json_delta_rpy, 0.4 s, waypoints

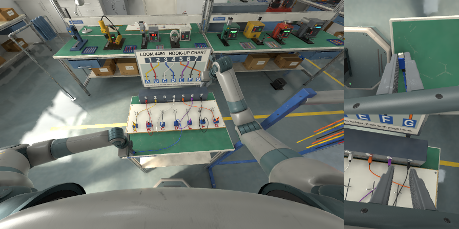R 758 -226 1061, 50 4 -87, 7 -100 -1, 32. L 364 271 822, 0 0 -100, 99 17 0, 13. Base. Head 0 54. Camera 129 1 1594, 58 0 -82, 0 -100 0

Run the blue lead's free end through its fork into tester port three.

{"right": {"position": {"x": -67.0, "y": 42.9, "z": -9.6}, "rotation": {"roll": 7.4, "pitch": 0.4, "yaw": 0.2}}, "left": {"position": {"x": 3.2, "y": -51.7, "z": 86.6}, "rotation": {"roll": -6.8, "pitch": -12.1, "yaw": -17.3}, "grip": 0.00}, "base": {"forward": -0.1, "left": 0.0, "turn_left": 0.0}, "head": {"pan": -0.1, "tilt": 0.0}}
